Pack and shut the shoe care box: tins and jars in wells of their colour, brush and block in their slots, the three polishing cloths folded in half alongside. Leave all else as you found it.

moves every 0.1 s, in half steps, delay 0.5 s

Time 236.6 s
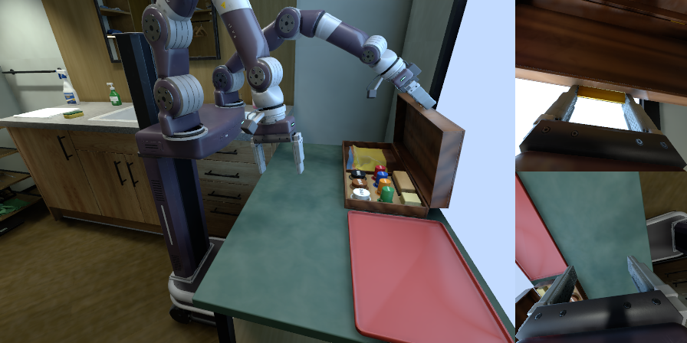C527 R514572390514599494410516540092e471457412 L630543445574565480527500596080e529483486

L460512514503500507500
L462512514503500506500
L462514514503500506500
L464516513503500507500
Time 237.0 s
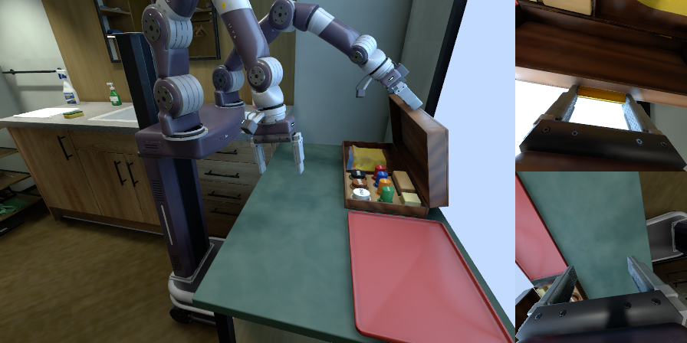C527 R514572390514599494410516540092e471457412 L622544447572567480527500596080e524478488

L464518513503500507500
L464518513503500507500
L464520513503500507500
L466520513503500507500
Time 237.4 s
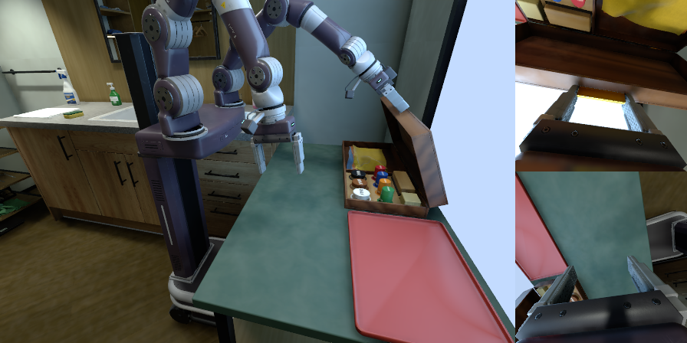C527 R514572390514599494410516540092e471457412 L614546449570569481526500596080e519474489

L468522512503500507500
L468522512503500507500
Re498500500 L468524512504500509500e500492498
L470524512504500509500e501494496
